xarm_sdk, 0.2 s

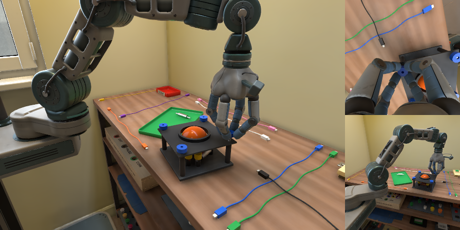R 465 -477 106, 0 1 -100, -32 95 1, 18, tips 0 -18 157, 19 0 156, 0 19 157, -18 0 157. Base. Camera 95 -787 345, 50 78 -38, 83 -55 -3
arm.set_servo_cartesian([464.5, -477.0, 106.3, 179.7, -0.1, -161.1])
arm.set_gripper_position(94)
arm.move_thumb(0.0, -17.5, 157.2)
arm.move_index(18.5, 0.0, 156.4)
arm.move_middle(0.0, 19.3, 157.1)
arm.move_ring(-18.4, 0.0, 157.2)
base.move(0.0, 0.0, 0.0)

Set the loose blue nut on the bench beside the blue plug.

arm.set_servo_cartesian([457.6, -480.1, 116.1, 180.1, 0.2, -169.1])
arm.set_gripper_position(15)
arm.move_thumb(0.0, -6.2, 151.6)
arm.move_index(3.1, 0.0, 148.0)
arm.move_middle(0.0, 1.2, 147.5)
arm.move_ring(0.4, 0.0, 147.4)
